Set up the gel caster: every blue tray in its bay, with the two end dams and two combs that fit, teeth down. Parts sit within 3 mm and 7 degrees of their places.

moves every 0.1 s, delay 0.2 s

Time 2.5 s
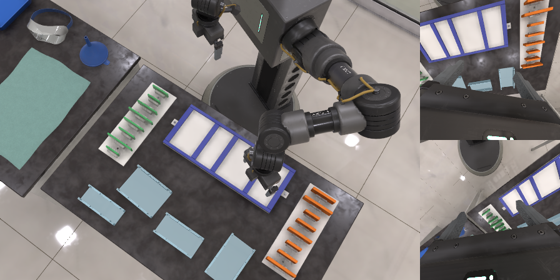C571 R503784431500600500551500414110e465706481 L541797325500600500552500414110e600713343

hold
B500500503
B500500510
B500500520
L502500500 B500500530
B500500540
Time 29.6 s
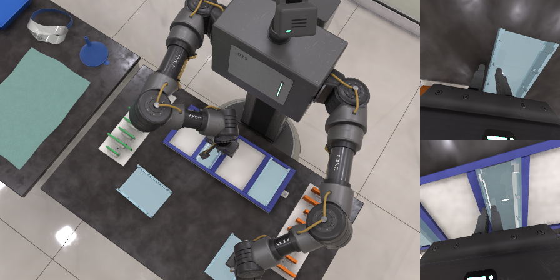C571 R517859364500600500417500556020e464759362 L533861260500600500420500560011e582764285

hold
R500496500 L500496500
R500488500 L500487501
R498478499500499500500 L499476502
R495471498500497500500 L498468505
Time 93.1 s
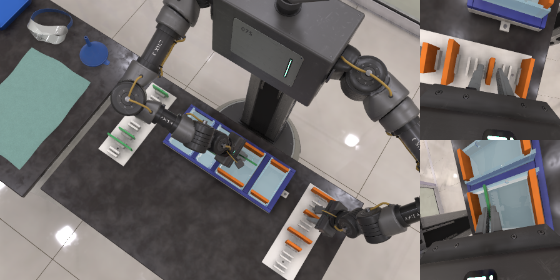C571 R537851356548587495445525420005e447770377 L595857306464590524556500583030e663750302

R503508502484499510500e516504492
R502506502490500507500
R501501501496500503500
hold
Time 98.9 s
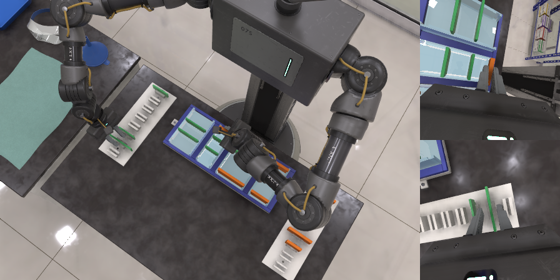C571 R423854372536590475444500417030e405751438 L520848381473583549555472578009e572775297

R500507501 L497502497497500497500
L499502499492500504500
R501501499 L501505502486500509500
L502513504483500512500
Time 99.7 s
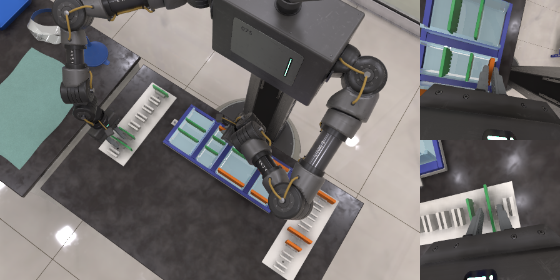C571 R423857372536590475444500417030e405753437 L520854383464590525556499583009e561779304

hold
hold
R500500500500500500470 L501502500500500499521
hold
hold
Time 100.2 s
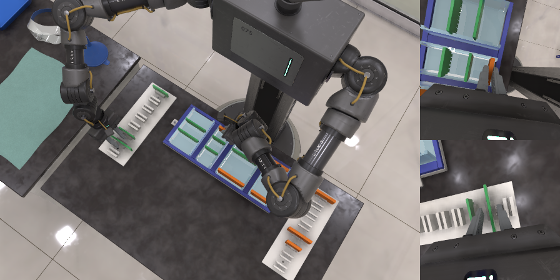C571 R423856372536590475444500417030e405753437 L520854383464590525556500583009e560779304

hold
hold
hold
R500495500 L500495500
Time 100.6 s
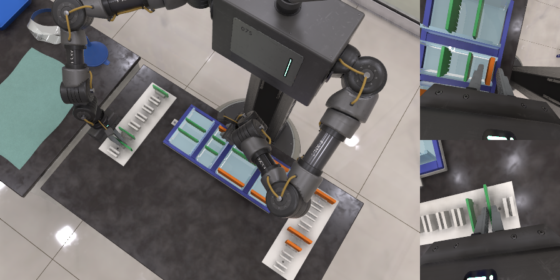C571 R423856372536590475444500417005e405753437 L520855383464590524556500583030e560779305

R500488500 L500487500
R502478499 L501478497
R504471499501500499500 L504472493e489470492
R513469497 L511475481e506471483
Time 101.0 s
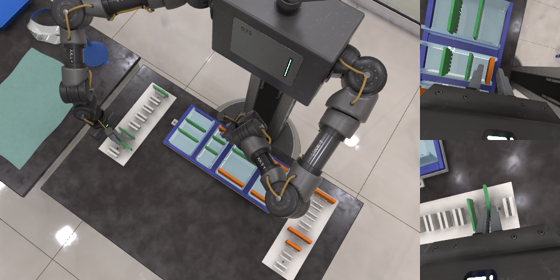C571 R423853372536590475444500417005e404750438 L520851383464590525556500583030e558775304

R526473494502500498500 L519486467e535482472
R540482490504500497500 L526496455e561492466
R550490487505499496500e503496477 L529500450e574494467
R555496486505499496500 L529501449e578493472
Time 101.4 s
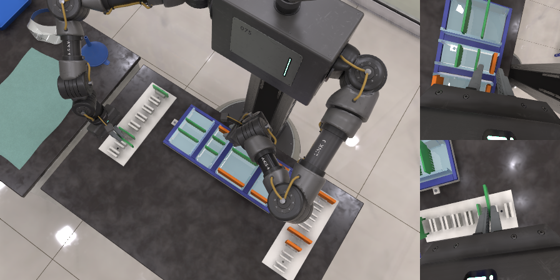C571 R430842371537590477443502418005e404745438 L525843374464590524556500583030e569767294

R554499487505500496500 L528501450e577490480
R554500488505500496500 L527501451e574488486
R555500488505500495500 L527501451e570485492
R555500487504500495500 L528501452e564484497
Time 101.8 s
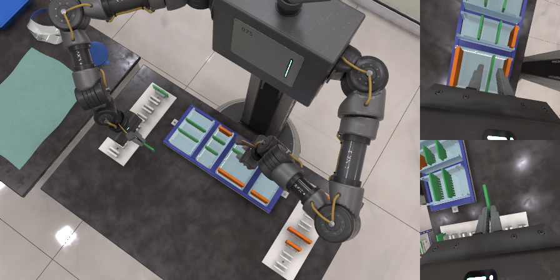C571 R452841365542589484444511418005e407746425 L536844353464590525556500583030e599763286

R555499486504500496500 L528501450e560483501
R555499486505500496500 L528502450e554484504
R554499487505500496500 L527501450e546483506
R554500488505500495500 L527501451
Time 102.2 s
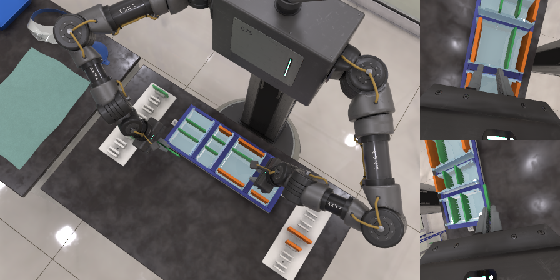C571 R474841360547587489445520419005e412750411 L548844334464590525556500583030e624756286

R555499487504500495500 L527501450
R555499487504499496500 L528502451
R555499486504499496500 L528501450
R555499486505500496500 L528501450
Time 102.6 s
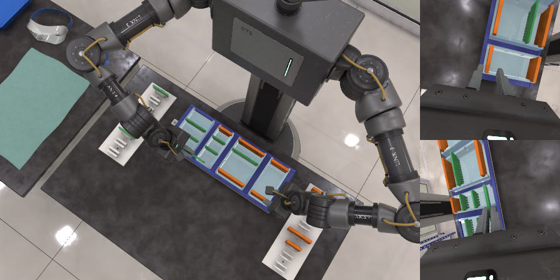C571 R495841355553585496447529420005e422755397 L559845314464590525556500583030e639751289

R555499487505500496500 L528501450
R552501488504500496500 L527502452
R549505488504500496500 L526502454
R538510491503500497500 L520506463
